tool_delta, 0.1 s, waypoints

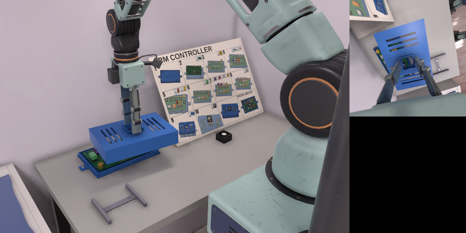R -126 454 871, 1 100 -1, 49 -1 -87, 46. Base. Camera 598, -1 45 89, 100 1 0

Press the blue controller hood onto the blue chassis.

R479438524501499491491 B500500500
